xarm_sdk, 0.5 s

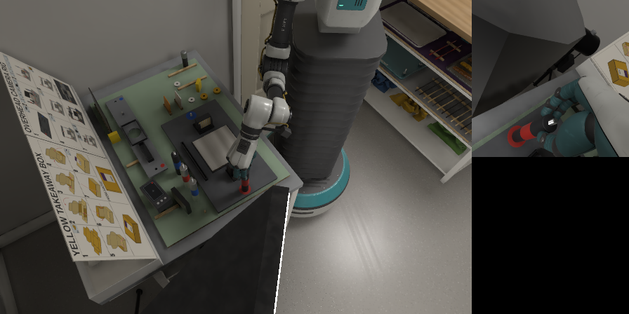R 503 -307 947, 1 1 -100, 90 -43 0, 18, tips 15 30 124, 23 64 125, 6 63 125, -10 41 57, -22 41 52. Base. Camera 1063 -298 1948, -52 -4 -85, -6 100 -1
arm.set_servo_cartesian([502.5, -307.3, 947.5, 180.0, -0.9, 64.6])
arm.set_gripper_position(161)
arm.move_thumb(14.6, 30.3, 124.4)
arm.move_index(23.4, 63.7, 125.2)
arm.move_middle(5.6, 63.1, 124.5)
arm.move_ring(-10.0, 41.2, 57.4)
arm.move_little(-21.7, 41.1, 52.1)
base.move(0.0, 0.0, 0.0)

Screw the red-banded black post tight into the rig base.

arm.set_servo_cartesian([504.0, -308.2, 947.2, 180.0, -0.2, 85.1])
arm.set_gripper_position(235)
arm.move_thumb(14.8, 25.4, 124.6)
arm.move_index(23.5, 68.8, 125.4)
arm.move_middle(5.5, 67.4, 124.8)
arm.move_ring(-9.9, 40.3, 58.1)
arm.move_little(-21.8, 40.2, 52.9)
base.move(0.0, 0.1, 0.0)
